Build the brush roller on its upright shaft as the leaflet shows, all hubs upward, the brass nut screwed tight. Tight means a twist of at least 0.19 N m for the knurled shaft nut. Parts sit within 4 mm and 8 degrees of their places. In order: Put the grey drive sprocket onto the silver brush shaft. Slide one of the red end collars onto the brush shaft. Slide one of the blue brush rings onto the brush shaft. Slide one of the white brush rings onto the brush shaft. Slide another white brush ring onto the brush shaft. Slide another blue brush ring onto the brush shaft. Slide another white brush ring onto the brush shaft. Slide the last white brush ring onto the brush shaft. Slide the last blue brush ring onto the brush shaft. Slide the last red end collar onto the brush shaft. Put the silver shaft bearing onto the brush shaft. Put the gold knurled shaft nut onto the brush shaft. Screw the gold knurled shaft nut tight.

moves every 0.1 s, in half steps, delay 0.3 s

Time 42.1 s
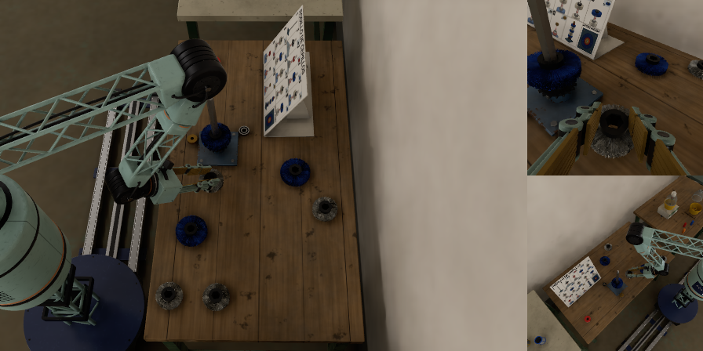C561 R450901473567561542553500415044e458760471

R529396522
R527398521500498500500
R526396522501498498500
R525398524
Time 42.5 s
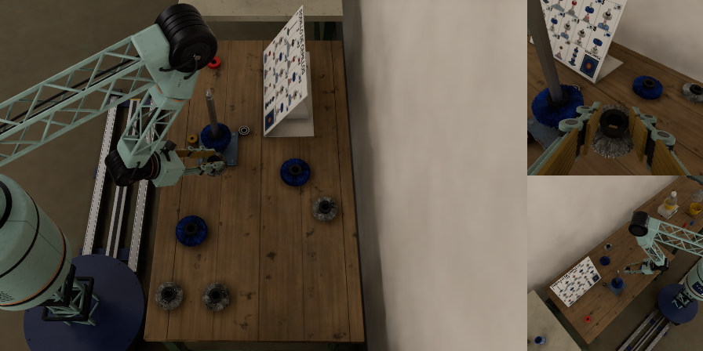C561 R455879477567561543554500416044e455731471

R523396525501498498500
R519398525500498500500
R515396529
R507398533500498500500
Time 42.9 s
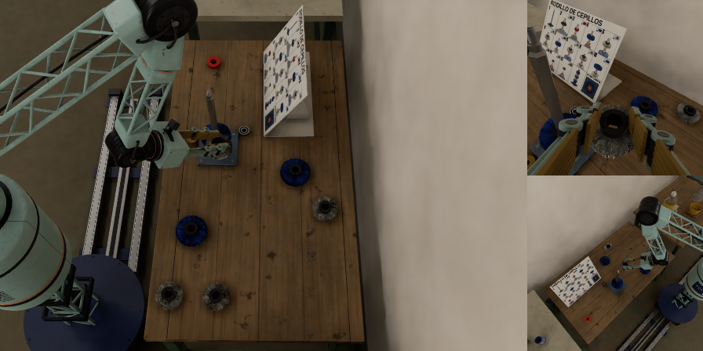C561 R460858482566561544555500416044e447701468

R500400540
R489406547500496500500
R475418562
R465436572501498498500
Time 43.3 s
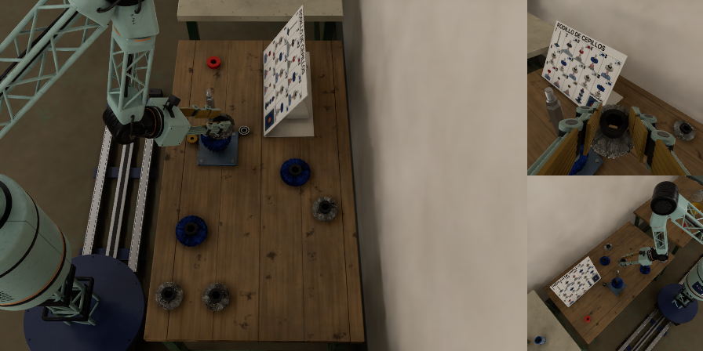C561 R463836489566561544556500417044e432673464

R460464578
R461490576
R475506562501498498500
R488512541
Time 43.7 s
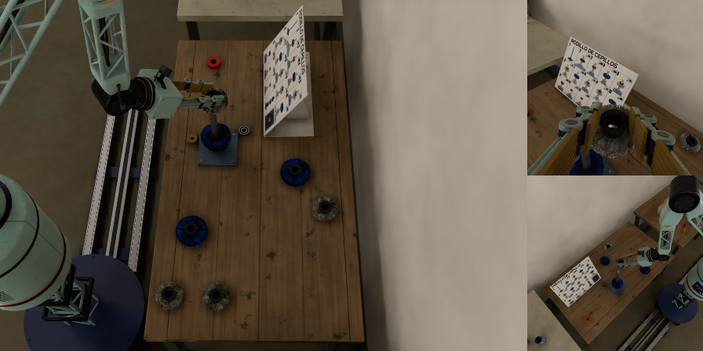C561 R457821502565561546558500418044e412653467

R498508519
hold
hold
R498500499
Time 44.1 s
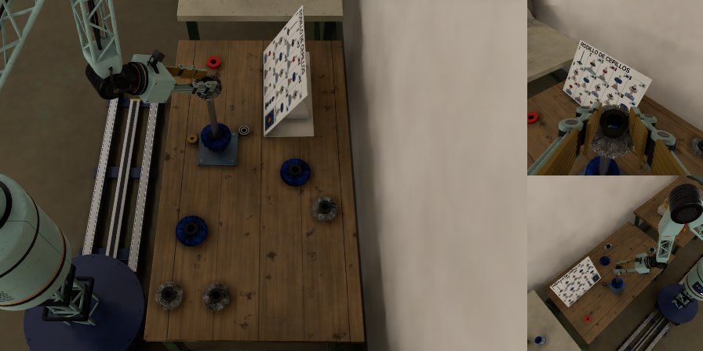C561 R453822513565560546558500418044e403653479

R499504502
R500514500
R500528500
R500540500
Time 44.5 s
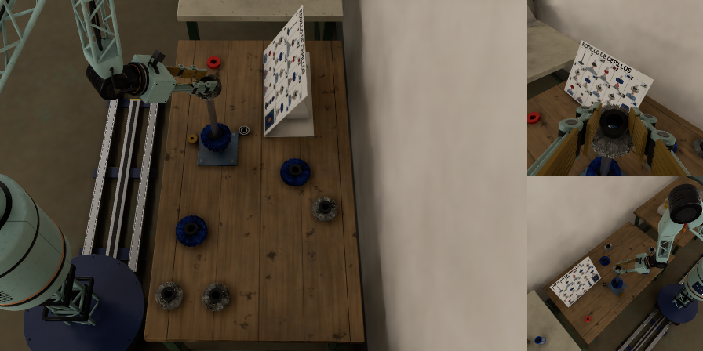C561 R453822513565560546558500419044e403653479

R499546502
R500540500
R500532500
R498524499
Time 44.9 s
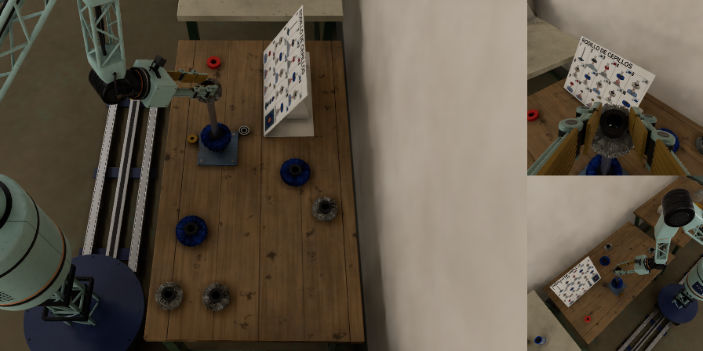C561 R453829513565560546558500419044e406659482

R500524500
R500530500
R500536500
R500550500
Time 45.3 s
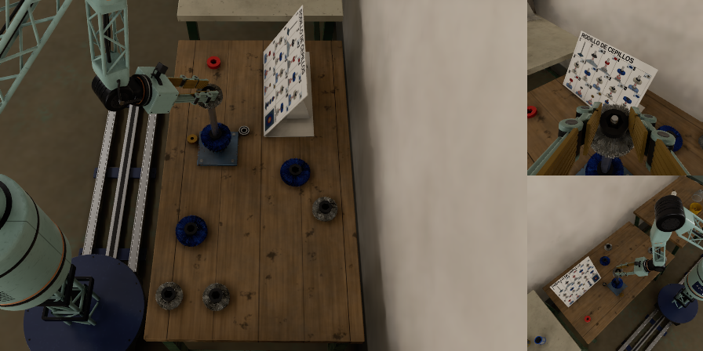C561 R453835513565560547558500419044e411667486

R498566499
R500574500
R500576500
R498576499
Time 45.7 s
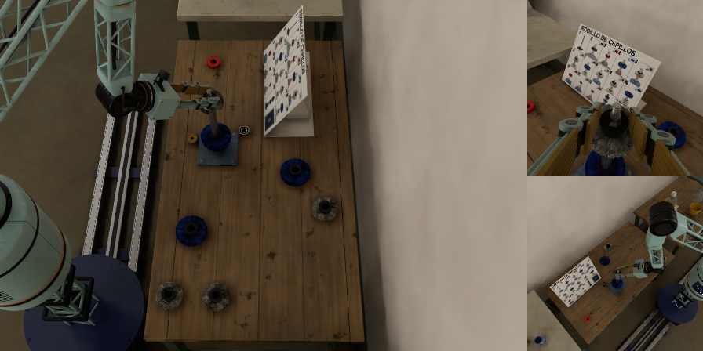C561 R453844513565560546558500419044e415676490

R498576499
R500576500
R498576499
R498576499
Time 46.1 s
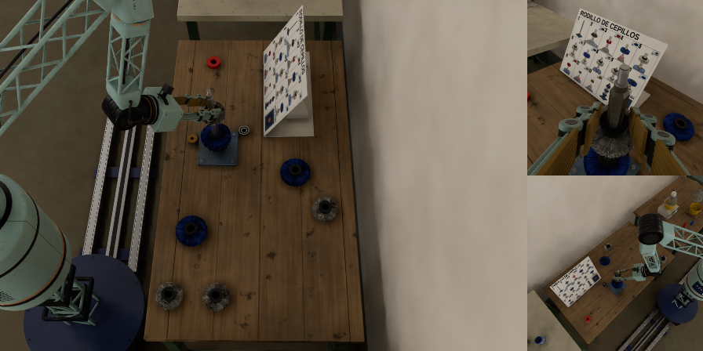C561 R453861513565560546558500419044e422694497

R498572499
R500562500
R498552499
R498534499
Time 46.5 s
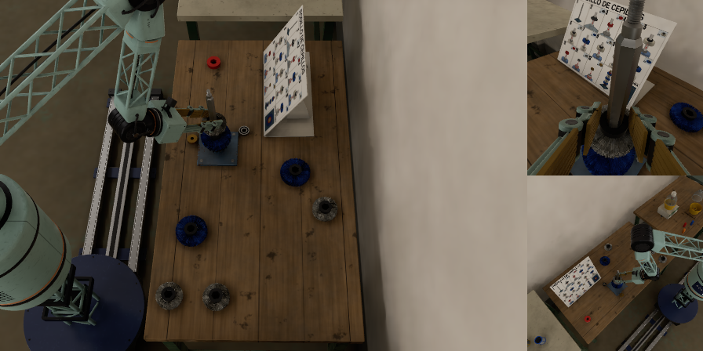C561 R453877513565560547558500419044e427713502

R500518500499500502517
R500506500499500502500
hold
hold
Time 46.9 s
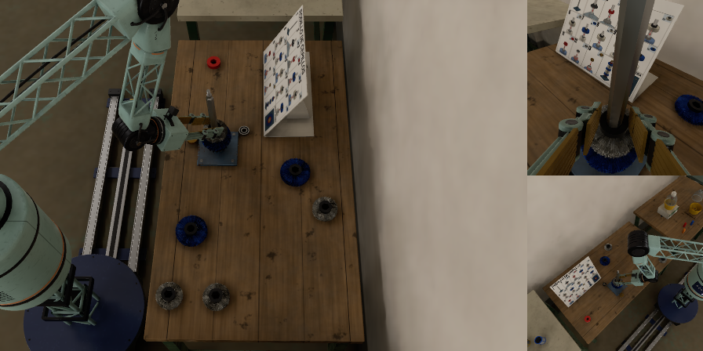C561 R453887513565560547558500419044e430726504

R500500500
hold
hold
R487496487500500500506
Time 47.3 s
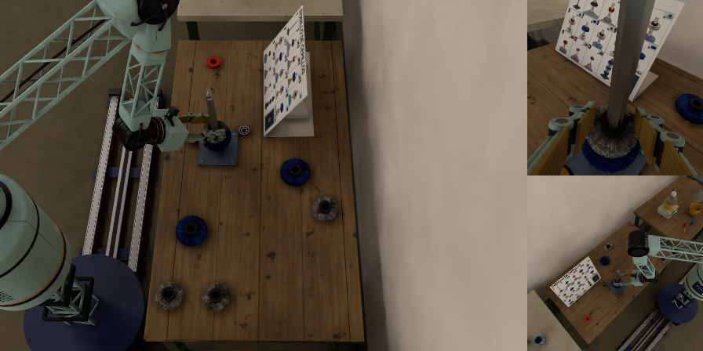C561 R453887513565560546558500419062e430726504

R472490471
R467486447500502500500
R475488428501504498500
R503496414501506498500
R534502410501506498500
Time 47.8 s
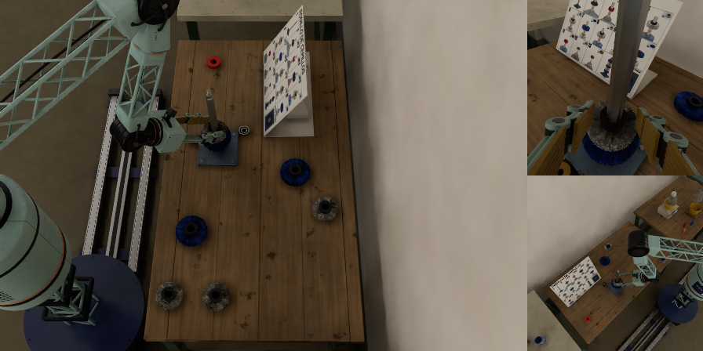C561 R450886511565561546558500419068e430727504

R563504418502508497500
R582504427502508497500
R592506439501508498500
R598506444501510498500
